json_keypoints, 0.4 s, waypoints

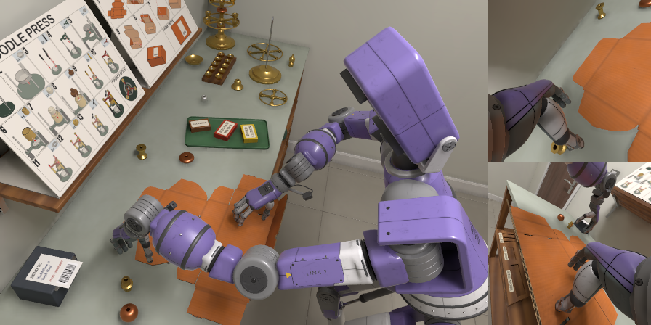R 416 -53 38, 17 10 -98, 75 63 20, 73, tips 15 3 125, 21 90 126, 4 91 125, -12 91 122. L 685 177 69, -19 14 -97, -91 35 23, 73, tips 15 -3 125, 21 -91 126, 4 -91 125, -12 -92 122. Base. Camera 326 689 1000, 13 -71 -69, -96 -26 8
{"right": {"points": [395.9, -65.6, 155.3, 381.5, -82.3, 28.6, 451.3, -24.3, 46.8], "thumb": [14.6, 2.9, 124.9], "index": [20.8, 90.1, 125.9], "middle": [4.1, 90.8, 125.3], "ring": [-12.4, 91.4, 121.6]}, "left": {"points": [707.8, 161.1, 185.3, 642.5, 193.6, 79.3, 726.8, 161.1, 58.0], "thumb": [14.9, -3.2, 124.6], "index": [20.7, -91.0, 125.6], "middle": [4.1, -91.0, 125.3], "ring": [-12.4, -91.7, 121.6]}, "base": [0.0, 0.0, 0.000]}

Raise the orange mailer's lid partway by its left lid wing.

{"right": {"points": [380.4, -65.4, 150.2, 367.7, -72.1, 22.4, 449.1, -34.2, 46.0], "thumb": [14.7, 2.7, 124.8], "index": [20.7, 90.3, 125.9], "middle": [4.1, 91.0, 125.3], "ring": [-12.5, 91.5, 121.7]}, "left": {"points": [713.1, 156.1, 143.2, 649.0, 190.0, 36.9, 733.5, 157.3, 16.1], "thumb": [15.1, -3.3, 124.5], "index": [20.7, -90.8, 125.2], "middle": [4.1, -90.6, 125.3], "ring": [-12.5, -91.3, 121.6]}, "base": [0.1, -0.1, 0.000]}
